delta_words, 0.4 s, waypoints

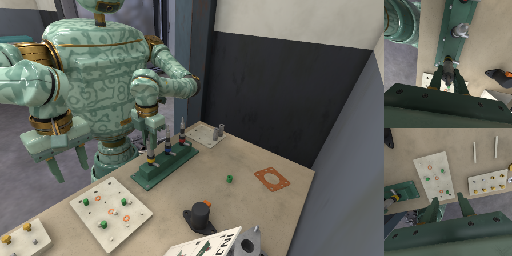R -268 336 328, 0 100 0, -63 0 -78, 45. L -124 392 522, 0 100 0, 78 0 -62, 25. Base. Camera 543, 3 52 85, 100 -6 0

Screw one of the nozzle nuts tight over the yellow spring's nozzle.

R right 1 away 2 tipaway 0 L right 2 up 2 away 1 cw 35 open 11 B500500500
